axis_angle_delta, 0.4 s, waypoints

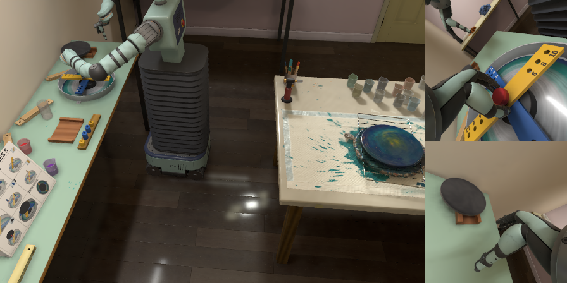R 474 -139 165, 0 1 -100, 71 -70 0, 81, tips 13 -10 103, 18 89 104, 3 90 105. L 485 176 79, 0 1 -100, -2 100 1, 43, tips 12 -11 104, 18 -67 105, 4 -67 105. Base. Camera -535 1916 1376, 10 -70 -71, -99 -14 0

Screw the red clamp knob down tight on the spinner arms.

right position: 0.0 0.0 0.0
left position: -0.1 0.0 0.0; rotation: -0.01 0.00 1.00 49.1; gripper: 4.3; thumb: 0.0 0.1 0.0; index: 0.0 -0.1 0.0; middle: 0.0 0.0 0.0
base: 0.0 0.0 0.0
